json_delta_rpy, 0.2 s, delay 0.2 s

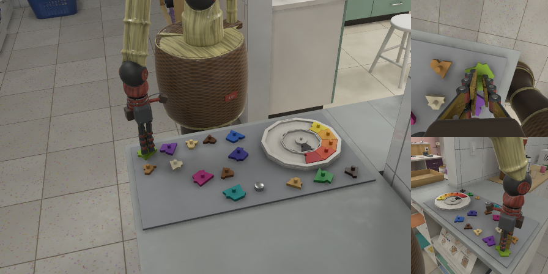R 296 -438 41, 0 0 -100, -99 16 0, 10. Base. Camera 1355 -893 922, -67 44 -60, 58 81 -6

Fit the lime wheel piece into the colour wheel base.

{"arm": {"position": {"x": 1.5, "y": 2.5, "z": 22.3}, "rotation": {"roll": -0.2, "pitch": -0.3, "yaw": 0.5}, "grip": 0.05}}
